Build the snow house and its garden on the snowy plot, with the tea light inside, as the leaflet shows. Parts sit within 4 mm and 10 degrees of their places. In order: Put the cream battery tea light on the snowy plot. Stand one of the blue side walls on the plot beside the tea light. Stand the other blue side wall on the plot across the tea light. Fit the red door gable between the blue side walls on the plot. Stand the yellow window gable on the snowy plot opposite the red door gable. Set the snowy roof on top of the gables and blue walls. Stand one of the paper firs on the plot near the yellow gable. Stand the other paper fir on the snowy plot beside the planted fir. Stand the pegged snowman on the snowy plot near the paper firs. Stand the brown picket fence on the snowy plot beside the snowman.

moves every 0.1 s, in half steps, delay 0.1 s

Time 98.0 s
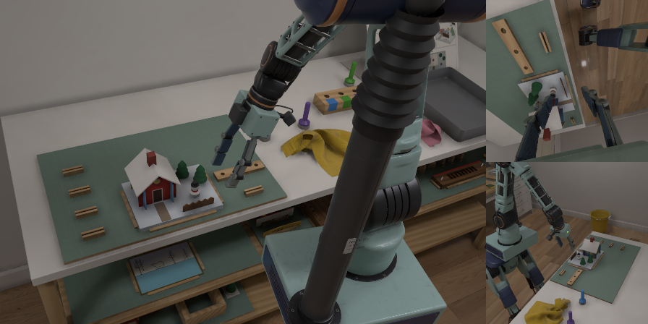C541 R503684454466593484543501410070e559555415

hold
hold
hold
hold
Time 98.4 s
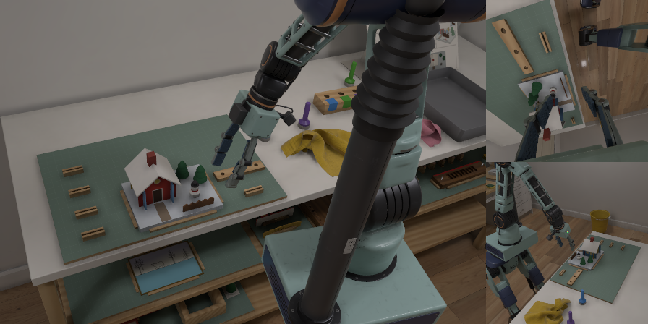C541 R503684454466593484543501410070e559555415

hold
hold
hold
hold
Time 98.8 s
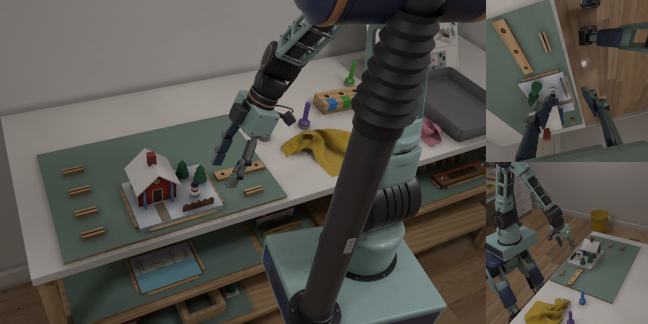C541 R503684454466593484543501410070e559555415

done
